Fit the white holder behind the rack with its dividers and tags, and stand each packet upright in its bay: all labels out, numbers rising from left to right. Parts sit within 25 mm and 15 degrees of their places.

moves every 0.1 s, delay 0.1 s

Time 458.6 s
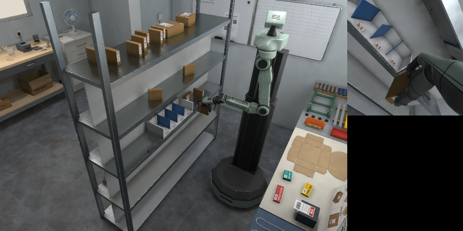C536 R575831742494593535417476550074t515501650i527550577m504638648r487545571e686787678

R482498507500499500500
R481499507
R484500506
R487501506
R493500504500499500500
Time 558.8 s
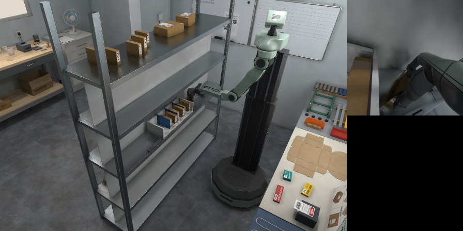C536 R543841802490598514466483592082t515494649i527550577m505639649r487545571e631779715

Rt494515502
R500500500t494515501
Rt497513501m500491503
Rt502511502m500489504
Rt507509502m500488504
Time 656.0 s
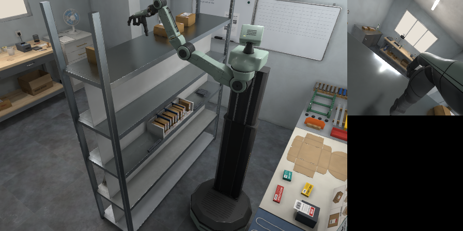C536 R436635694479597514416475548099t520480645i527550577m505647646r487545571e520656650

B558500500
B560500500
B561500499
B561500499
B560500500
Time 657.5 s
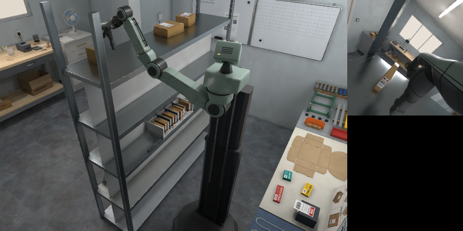C536 R393635630480597515416475548099t520480645i527550577m505647646r487545571e477656587

hold
hold
hold
R495508503
R491517510
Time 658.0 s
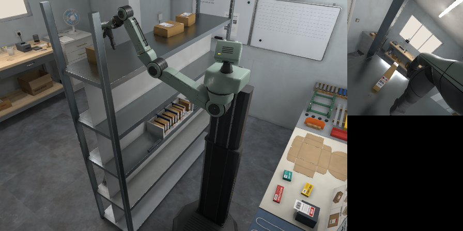C536 R394635631479597514416475548099t520480645i527550577m505647646r487545571e477656587

R488523516
R486524516
R485521507
R487514498
R492505494
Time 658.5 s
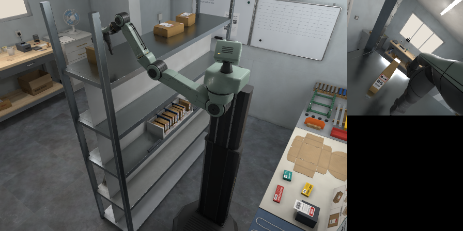C536 R387646638480597514416476548099t520480645i527550577m505647646r487545571e476661589

hold
R501499500
hold
hold
hold
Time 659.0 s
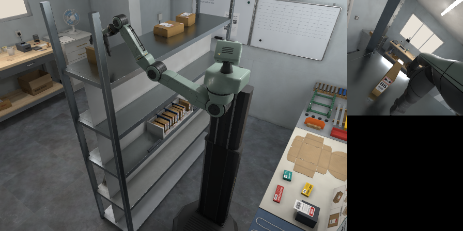C536 R385647636479597514416475548099t520480645i527550577m505647646r487545571e476662588

Rt499512504m500495502
hold
Rt499508502m500496501
Rt500501500m500498500
Rt500501500
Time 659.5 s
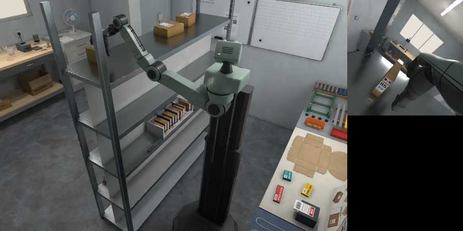C536 R385647636479597514416475548086t519491649i527550577m505642648r487545571e476662588

Rt500503500
hold
hold
hold
hold
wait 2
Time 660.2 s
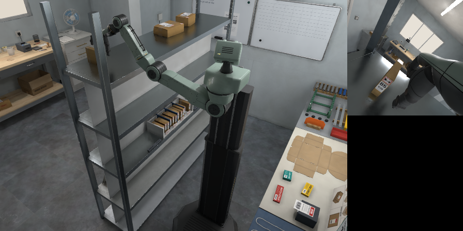C536 R385647636479597514416475548082t519494648i527550577m505641648r487545571e476662588

hold
R501499499
hold
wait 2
R494502494
R489504486
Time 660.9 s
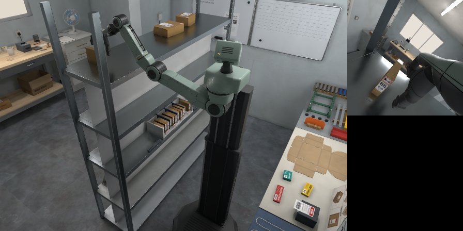C536 R385647636479597514416475548082t519494648i527550577m505641648r487545571e476662588

R486505481
R486505479500499500500
R490504480
R494503484
R498501491
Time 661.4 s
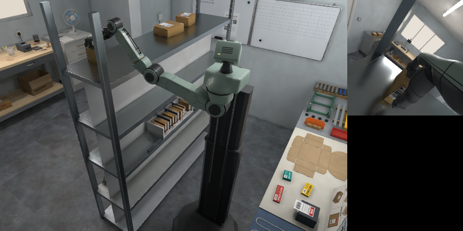C536 R378650626479597514416475548082t519494648i527550577m505641648r487545571e472663582

R500500497
hold
hold
Rt500507500m500493502
Rt498517501
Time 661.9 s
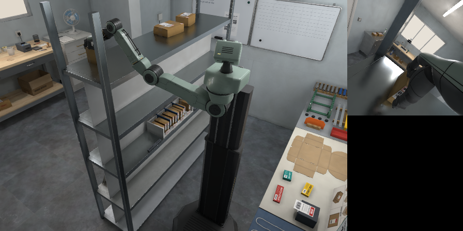C536 R378650625479597514416475548082t519495648i527550577m505640648r487545571e471664581

Rt495514502m500501500
Rt496514501m500495501
Rt493515500
Rt493515500m499493502
Rt493515499
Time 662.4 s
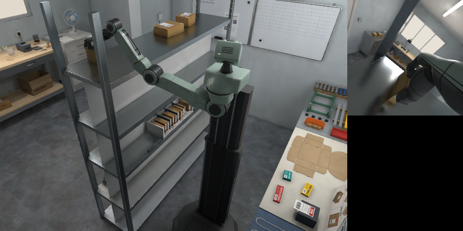C536 R378650624479597514416475548067t512509650i527550577m505639648r487545571e471664581

Rt499513500m500492502
Rt504512501m500490503
Rt509511501
hold
hold
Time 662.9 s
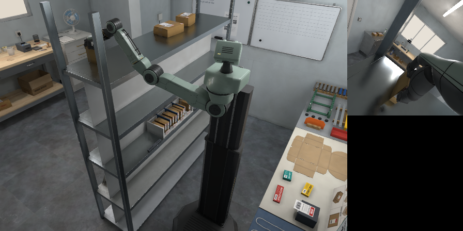C536 R378650625479597514416475548066t515510650i527550577m504640648r487545571e471664581

hold
hold
hold
R499500499
hold
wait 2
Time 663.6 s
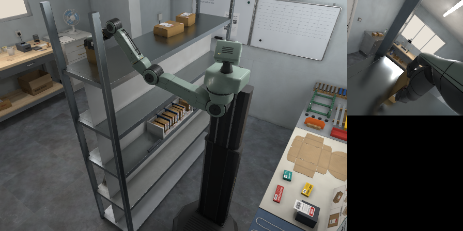C536 R378650624480597514415475547066t517510651i527550577m504640648r487545571e471664581

R505490497
R510480493
R518476488
R523479485
R520484487497499502500
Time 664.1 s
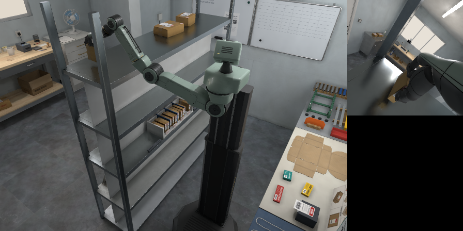C536 R381644622479597514416475547066t518510651i527550577m504639648r487545571e472662580

R516490492494498504500
R519495494488495508500
R525497493483493512500
R533499491482493512500
R538500487483493512500
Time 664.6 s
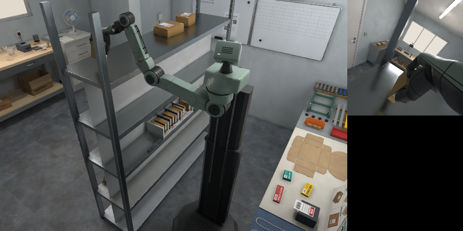C536 R392638615466594497416471546066t518510651i527550577m504639648r487545571e473670588

R540502484483493511500
R541504482483492511500
R544506482484492511500
R547509482484493510500
R551513480483493510500
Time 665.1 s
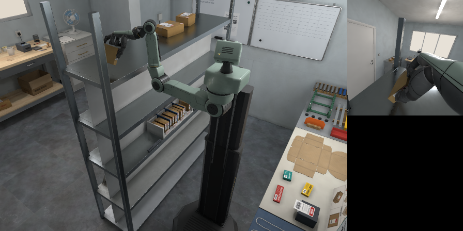C536 R413639605448579467418465545066t518510651i527550577m504639648r487545571e482691604

R553516478483492510500
R553520477485493509500
R552525477486493508500
R549533479487494507500
R544539481489495506500
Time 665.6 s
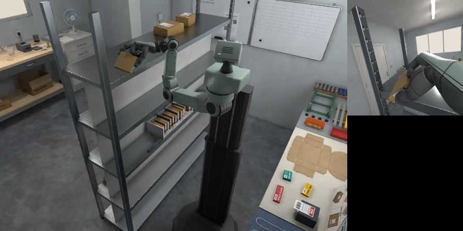C536 R441648592439555442421462547066t518510651i527550577m504639648r487545571e500717615

R535545485492496504500
R527549488495497501500
R520552491497499499500
R514553494499500499500
R508556497501501498500
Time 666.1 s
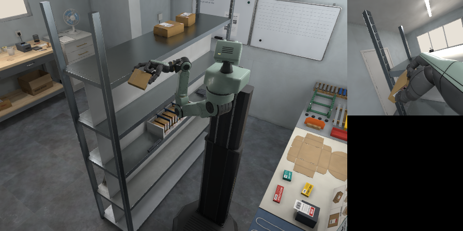C536 R459672584438543434422462549066t518510651i527550577m504639648r487545571e519749609

R504559500503501496500
R501560502504502495500
R498559504505503494500
R496558505506503493500
R494559508507504492500
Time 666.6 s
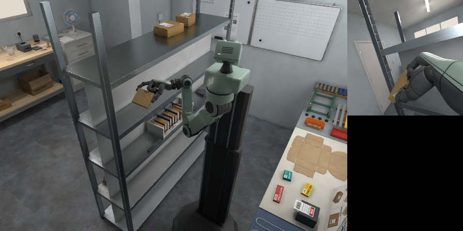C536 R461705585438550439421465551066t518510651i527550577m504639648r487545571e532773587

R495558510508504491500
R496557512510504491500
R504552516512505489500
R514545520514505486500
R521543521515504486500
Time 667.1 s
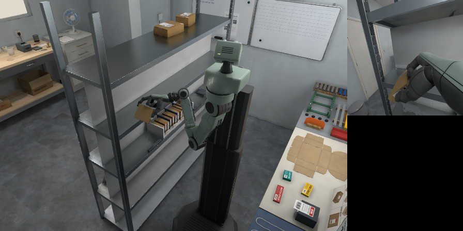C536 R459737592444569454420470551066t518510651i527550577m504639648r487545571e542783569

R524546519515503487500
R521550514514502489500
R515555508512502492500
R509558505510502494500
R506559504509502494500
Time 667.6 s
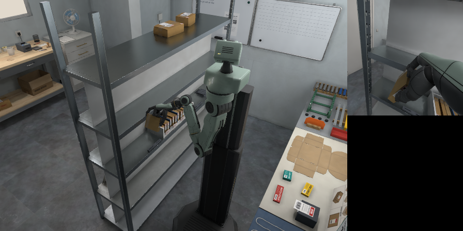C536 R471766602460589477416474549066t518510651i527550577m504639648r487545571e552788555

R504560504509503494500
R502560504509503495500
R501560503509502496500
R500560503509503496500
R498559503510503495500
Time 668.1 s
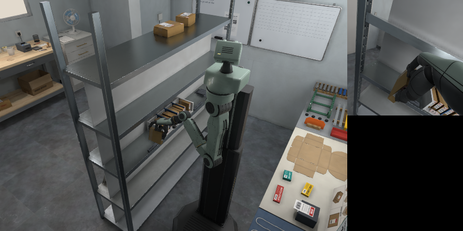C536 R473799605469595493415476547066t518510651i527550577m504639648r487545571e564789535

R496558503510503495500
R494549504510503496500
R492535504509503496500
R493519503506503498500
R496506501503501500500
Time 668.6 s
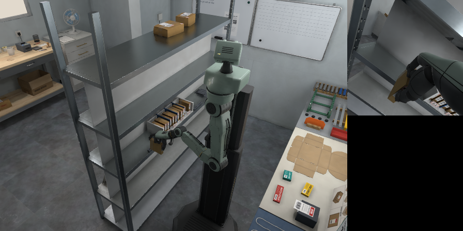C536 R472828607479597511415476547066t518510651i527550577m504639648r487545571e571789529

hold
R499499500
hold
hold
hold
B497500500
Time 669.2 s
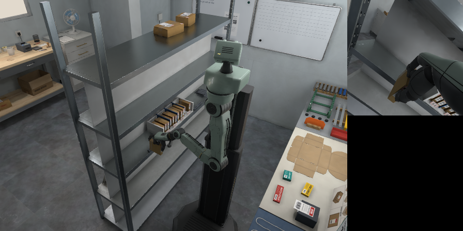C536 R471830608479597514416475547066t518510651i527550577m504639648r487545571e571789529

B491500500
B485500500
B480500500
B474500500
B469500500
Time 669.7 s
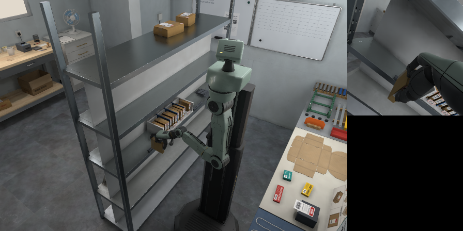C536 R475830614479597514416475547066t518510651i527550577m504639648r487545571e575789534

B464500500
B459500501
B454500501
B450500500
R501500501 B447500500
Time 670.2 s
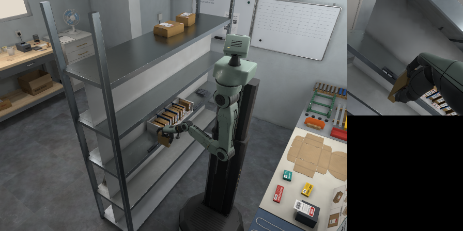C536 R487830632479597514416475547066t518510651i527550577m504639648r487545571e586789551

B444500500
B441500500
B439500501
B438500501
B436500500
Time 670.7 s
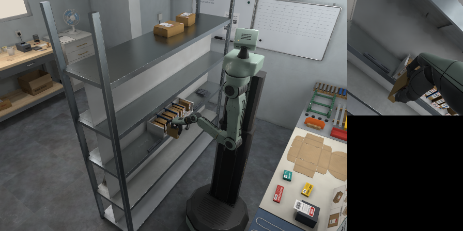C536 R505830659479597514415475547066t518510651i527550577m504639648r487545571e604789577

B435500500
B436500501
B436500501
B437500500
B438500500
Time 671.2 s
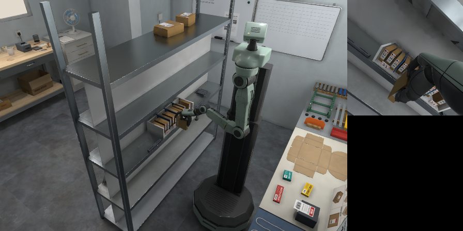C536 R525830688479597514415475547066t518510651i527550577m504639648r487545571e624789607

B440500500
B442500501
B445500501
B449500500
B453500500
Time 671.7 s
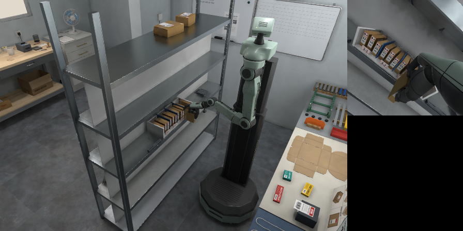C536 R543830715479597514415475547066t518510651i527550577m504639648r487545571e643789634

B457500500
B462500500
B467500500
B472500501
B477500501
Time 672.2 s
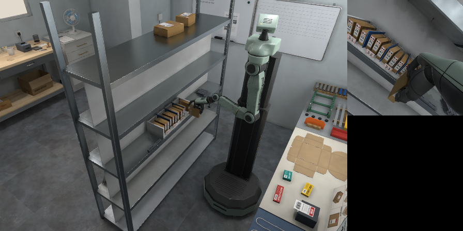C536 R555830733479597514415475547066t518510651i527550577m504639648r487545571e655789653

B482500500
B488500500
B494500500
hold
hold
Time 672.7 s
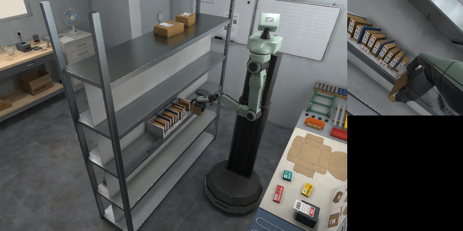C536 R559830738479597514415475547066t518510651i527550577m504639648r487545571e660789660

hold
hold
hold
R492499508499500499500
R483499516499500497500
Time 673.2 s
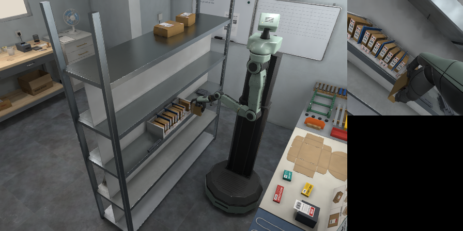C536 R559830739479597513415475547066t518510651i527550577m504639648r487545571e660789660

R476499521499500497500
R472499522
R471499522
R471499520
R471498519
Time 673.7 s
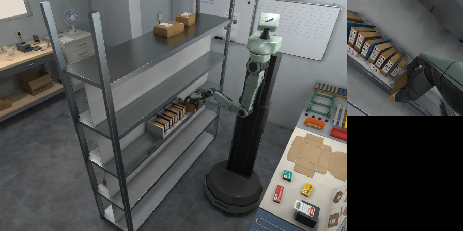C536 R545830750482598512414479547066t518510651i527550577m504639648r487545571e647789673

R470498520
R470499521
R472500520
R479504515
R486508509
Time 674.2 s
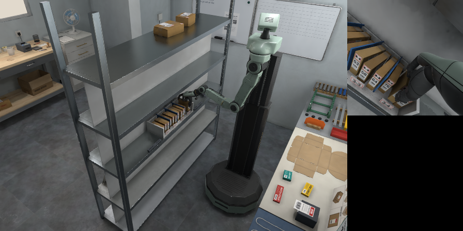C536 R529830761482598512414479547066t518510651i527550577m504639648r487545571e632787686

R494514504
R499518500
R501517499
R501512499
R500506500
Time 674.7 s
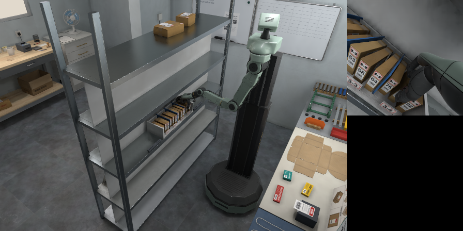C536 R526838763482598512415479547066t518510651i527550577m504639648r487545571e629785689

hold
hold
Rt506496501m500505499
Rt506498501m500507498
Rt506499501m500507497
Rt503494500
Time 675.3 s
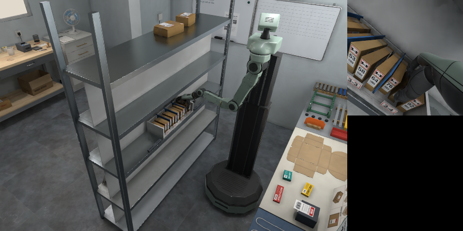C536 R526839763482598512415478547070t522508652i527550577m504644647r487545571e629785689

Rt499489499m501500500
Rt497488498m501498502
Rm501497502
R500500500t498493498m500498501
Rt498494499
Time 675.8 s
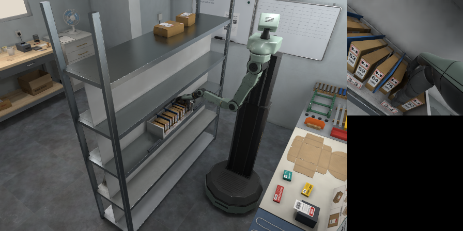C536 R526839763482598512415478547083t522496650i527550577m505644647r487545571e629785689

Rm500500499
Rm500501499
Rt500499500
R500498500
R500489500t500497499
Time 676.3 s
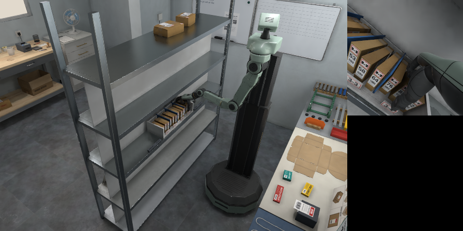C536 R526839763482598512415478547088t520490648i527550577m504644646r487545571e629786689

R501480499t500495499
R507479496t499495499
R513482493t499497499m501500501
R523485488t500498499
R532487482
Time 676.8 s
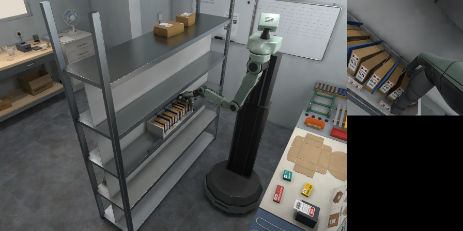C536 R529830761482598513415478547094t520485647i527550577m505645646r487545571e632786687

R539487478t500499500
R543485475
R544483471
R544482469
R542485469
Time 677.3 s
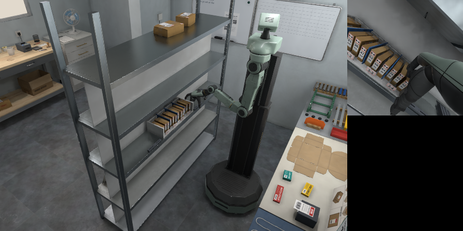C536 R550822748481597513415477547095t520483646i527550577m505645647r487545571e649790672

R539490472
R531495478
R521499485
R510501493
hold
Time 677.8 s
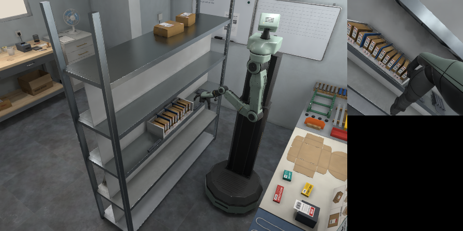C536 R569816735481597513415478547095t520483646i527550577m505645647r487545571e663788656

hold
hold
hold
hold
R501500500
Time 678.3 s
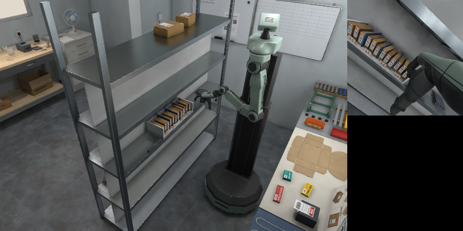C536 R569817734482598512415478547095t520483646i527550577m505645647r487545571e663788655

hold
hold
hold
hold
hold
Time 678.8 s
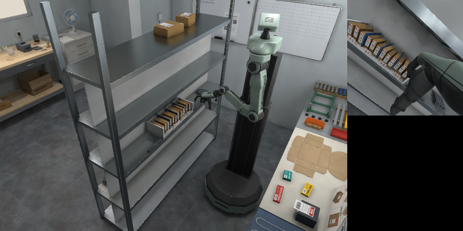C536 R569817734482598512415478547095t520483646i527550577m505645647r487545571e664788655

hold
hold
hold
hold
hold
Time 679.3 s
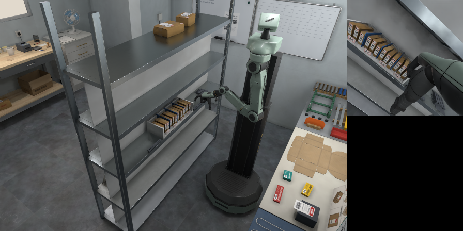C536 R569817734482598512415478547095t520483646i527550577m505645647r487545571e664788655

done
